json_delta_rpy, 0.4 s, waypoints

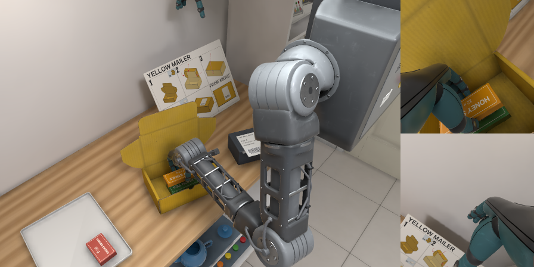R 624 -93 1345, 0 0 -100, 100 0 0, 96, tips 15 -12 123, 21 106 124, 4 106 125, -13 107 122. L 370 212 936, 0 0 -100, -95 33 0, 40, tips 14 -15 124, 21 -71 125, 4 -71 126, -12 -71 121. Base. Camera -186 700 1794, 51 -53 -68, -72 -69 -1

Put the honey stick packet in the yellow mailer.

{"right": {"position": {"x": 0.2, "y": 0.3, "z": 0.2}}, "left": {"position": {"x": 0.6, "y": 1.0, "z": -31.4}, "rotation": {"roll": 0.1, "pitch": -0.2, "yaw": 0.0}, "grip": 0.28, "thumb": {"thumb_x": 1.0, "thumb_y": -15.0, "thumb_z": -2.0}, "index": {"index_x": -0.2, "index_y": 8.0, "index_z": -1.0}, "middle": {"middle_x": 0.1, "middle_y": 4.4, "middle_z": -1.1}, "ring": {"ring_x": 0.0, "ring_y": 1.0, "ring_z": 0.0}}, "base": {"forward": -0.6, "left": 0.0, "turn_left": 0.0}}
